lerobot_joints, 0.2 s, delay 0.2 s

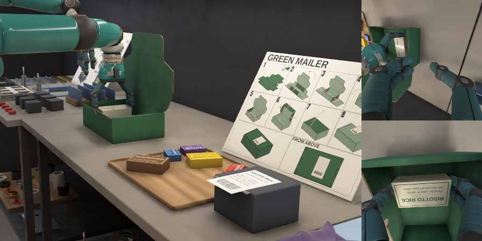R joints 105 9 -78 45 93 -86 59, 539 92 60, -1 0 -100, 100 -4 -1, 95, tips 0 -57 146, 12 56 147, -12 56 147. L joints 112 80 -102 88 138 -65 -75, 519 256 175, 5 -50 -86, 6 87 -50, 30, tips 0 24 146, 12 -23 147, -12 -23 147. Torso joints 466. Base. Camera -77 -1351 385, 50 83 -23, 86 -52 1
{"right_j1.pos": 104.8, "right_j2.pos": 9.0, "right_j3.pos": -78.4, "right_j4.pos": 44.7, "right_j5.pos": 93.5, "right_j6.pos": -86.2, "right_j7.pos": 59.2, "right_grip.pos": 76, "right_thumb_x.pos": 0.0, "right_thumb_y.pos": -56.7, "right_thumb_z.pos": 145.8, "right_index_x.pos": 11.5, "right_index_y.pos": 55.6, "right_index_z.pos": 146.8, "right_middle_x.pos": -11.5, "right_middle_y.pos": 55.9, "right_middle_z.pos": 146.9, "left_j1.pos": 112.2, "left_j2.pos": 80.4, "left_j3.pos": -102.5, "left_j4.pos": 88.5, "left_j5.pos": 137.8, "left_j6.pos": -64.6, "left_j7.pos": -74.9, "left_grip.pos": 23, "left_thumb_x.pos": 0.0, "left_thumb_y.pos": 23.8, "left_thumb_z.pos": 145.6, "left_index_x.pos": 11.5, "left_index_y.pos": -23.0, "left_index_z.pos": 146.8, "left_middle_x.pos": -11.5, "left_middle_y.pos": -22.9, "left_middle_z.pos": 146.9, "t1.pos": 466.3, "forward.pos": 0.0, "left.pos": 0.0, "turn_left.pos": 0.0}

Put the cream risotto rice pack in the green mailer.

{"right_j1.pos": 101.9, "right_j2.pos": 7.0, "right_j3.pos": -79.1, "right_j4.pos": 42.1, "right_j5.pos": 91.5, "right_j6.pos": -83.5, "right_j7.pos": 57.9, "right_grip.pos": 64, "right_thumb_x.pos": 0.0, "right_thumb_y.pos": -53.6, "right_thumb_z.pos": 145.8, "right_index_x.pos": 11.5, "right_index_y.pos": 53.6, "right_index_z.pos": 146.8, "right_middle_x.pos": -11.5, "right_middle_y.pos": 53.9, "right_middle_z.pos": 146.9, "left_j1.pos": 112.1, "left_j2.pos": 80.3, "left_j3.pos": -102.5, "left_j4.pos": 88.5, "left_j5.pos": 137.8, "left_j6.pos": -64.5, "left_j7.pos": -74.9, "left_grip.pos": 24, "left_thumb_x.pos": 0.0, "left_thumb_y.pos": 24.1, "left_thumb_z.pos": 145.7, "left_index_x.pos": 11.5, "left_index_y.pos": -23.2, "left_index_z.pos": 147.1, "left_middle_x.pos": -11.5, "left_middle_y.pos": -23.1, "left_middle_z.pos": 147.4, "t1.pos": 466.3, "forward.pos": 0.0, "left.pos": 0.0, "turn_left.pos": 0.0}
